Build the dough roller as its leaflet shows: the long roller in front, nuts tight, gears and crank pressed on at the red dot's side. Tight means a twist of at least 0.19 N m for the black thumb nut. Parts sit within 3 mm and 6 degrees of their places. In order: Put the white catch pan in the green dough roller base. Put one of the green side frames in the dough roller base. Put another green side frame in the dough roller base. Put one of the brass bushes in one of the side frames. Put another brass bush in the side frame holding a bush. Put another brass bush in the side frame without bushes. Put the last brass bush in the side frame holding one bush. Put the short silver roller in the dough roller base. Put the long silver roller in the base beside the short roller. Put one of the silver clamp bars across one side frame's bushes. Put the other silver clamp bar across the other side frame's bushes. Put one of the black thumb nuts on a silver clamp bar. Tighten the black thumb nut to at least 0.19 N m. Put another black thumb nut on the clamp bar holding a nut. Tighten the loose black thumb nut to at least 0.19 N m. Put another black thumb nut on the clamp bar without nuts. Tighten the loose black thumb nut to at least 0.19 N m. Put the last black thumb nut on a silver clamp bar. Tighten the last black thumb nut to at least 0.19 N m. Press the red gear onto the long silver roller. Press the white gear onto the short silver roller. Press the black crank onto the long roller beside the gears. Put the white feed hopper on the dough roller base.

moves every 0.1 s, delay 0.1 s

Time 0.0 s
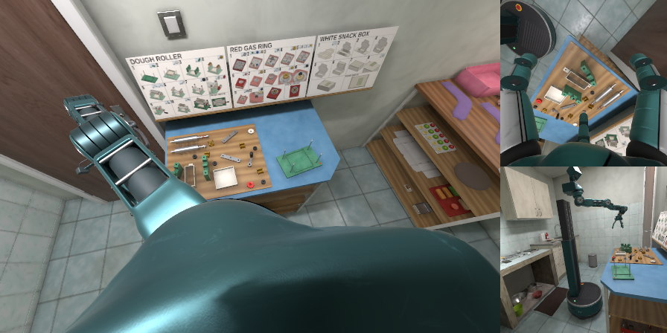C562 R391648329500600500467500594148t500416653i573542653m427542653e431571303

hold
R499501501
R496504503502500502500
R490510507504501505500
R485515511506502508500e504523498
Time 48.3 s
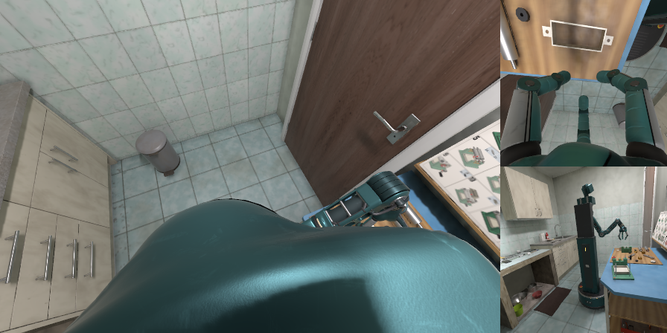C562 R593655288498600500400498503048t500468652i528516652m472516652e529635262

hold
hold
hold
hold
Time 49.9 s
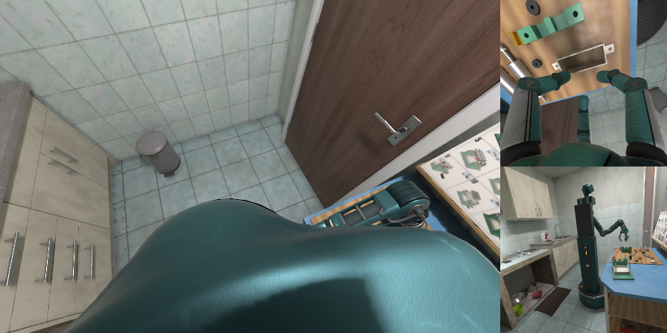C562 R603658276499600501412499548048t500468652i528516652m472516652e534633262

R511503485500516499500
R511503485500516500500
R511503484500516500500
R512503484499516500500
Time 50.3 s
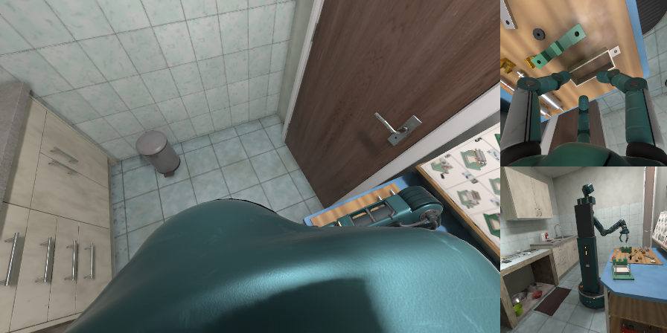C562 R608660269499600501426499567048t500468652i528516652m472516652e539631261

R512503485499516500500
R512503485499516500500
R511503485500516499500
R511503485500516499500
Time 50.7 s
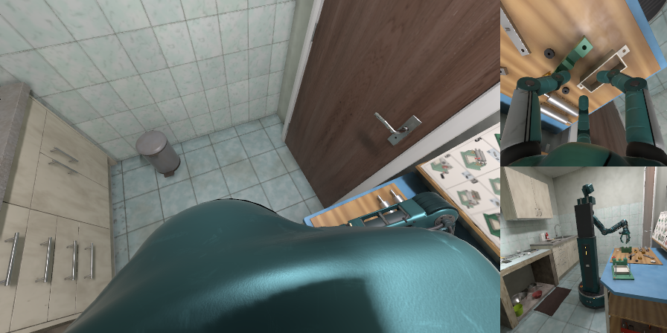C562 R613661263499600500443499582048t500468652i528516652m472516652e543628260

R511503485499515500500
R510502487499513500500
R508501490500510500500
R504501495
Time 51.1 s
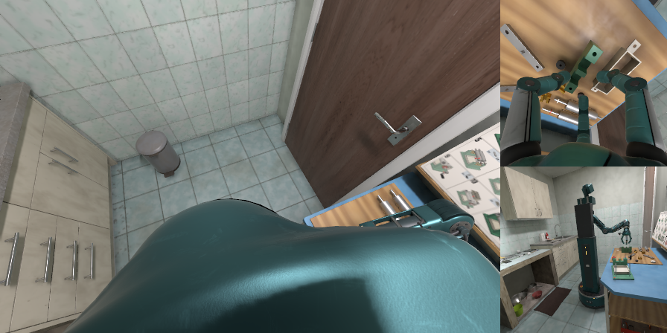C562 R617662257500600500461500592048t500468652i528516652m472516652e548624259

R501500498500502500500
R499500500
hold
hold
hold
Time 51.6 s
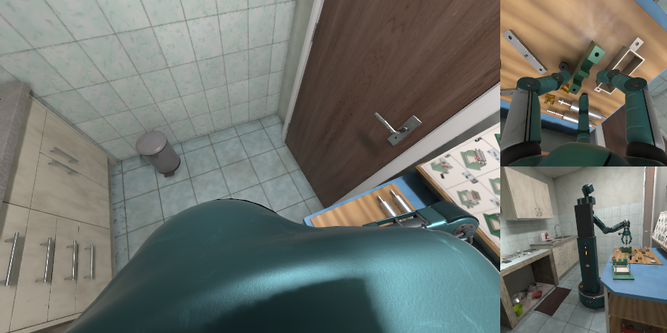C562 R618662256500600500464500593048t500468652i528516652m472516652e550623259

hold
R499506502
R498513503
R497523504
R498529503500500499500
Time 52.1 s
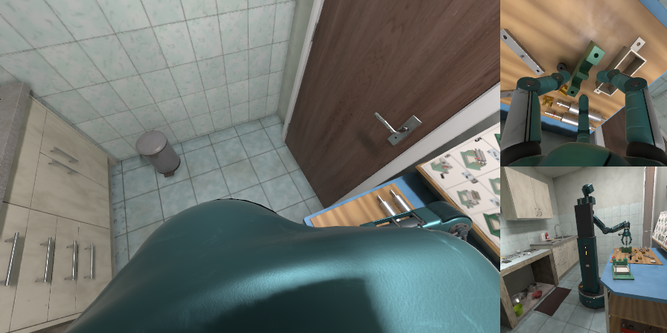C562 R617666257500600500464500593048t500468652i528516652m472516652e549624259

R499530502
R499526501
R500519500
R500513500
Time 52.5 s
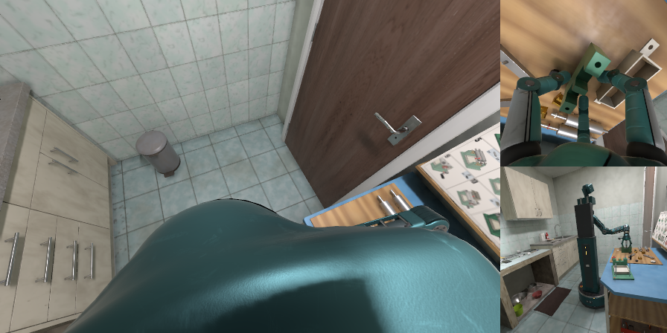C562 R617677258500600500464500593048t500468652i528516652m472516652e547626259

R500507500
hold
hold
Rt500502500i498499500m502499500
Rt500508500i493496500m507496500
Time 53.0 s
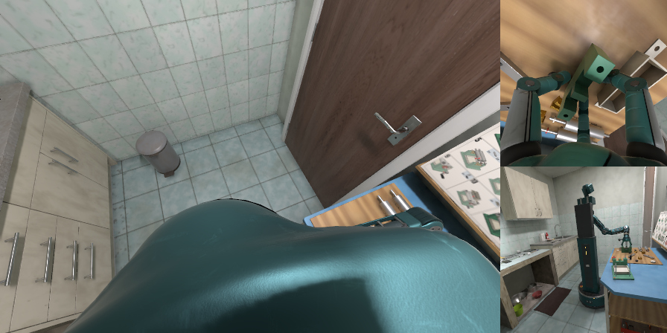C562 R617680258500600500464500593048t500468652i528516652m473516652e546626259

Rt500512500i490494500m510494500
Rt500512500i490494500m510494500
Rt500502499i497498499m503498499
Rt500505497i494496496m507496496
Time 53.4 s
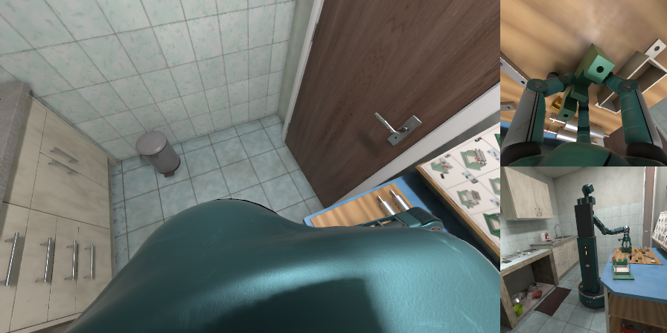C562 R617680258501600500464500593030t500477653i520512653m480512653e546626259

Rt500509495i489494493m511493493
Rt500511495i489494494m511493494
Rt500512495i491494496
Ri493495497m508495497
